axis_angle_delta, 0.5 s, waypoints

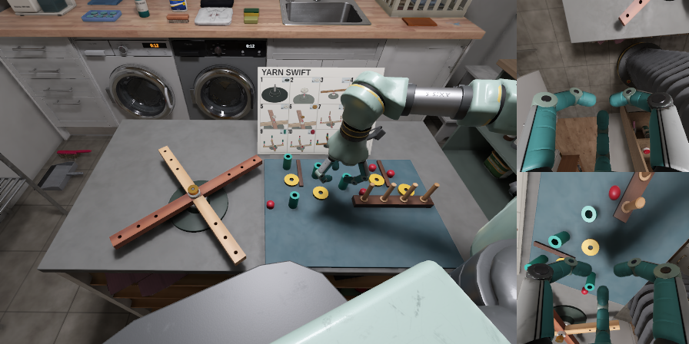R 386 -381 130, 0 1 -100, -89 46 0, 35, tips 0 -26 133, 22 13 132, -22 13 132. L 381 318 295, 0 0 -100, 3 -100 0, 22, tips 0 19 133, 17 -10 133, -16 -10 133. Base. Head -24 50. Camera 96 -31 635, 59 -26 -77, -40 -92 0

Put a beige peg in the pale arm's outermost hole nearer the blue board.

right position: -4.0 -9.5 -1.0; rotation: -0.04 0.05 1.00 5.4; gripper: 3.5; thumb: 0.0 0.0 0.0; index: -0.1 -0.1 0.0; middle: 0.0 0.0 0.0
left position: 0.0 0.0 0.0; gripper: 2.2; thumb: 0.0 0.1 0.0; index: 0.0 0.0 0.0; middle: 0.0 -0.1 0.0
base: 0.0 0.0 0.0
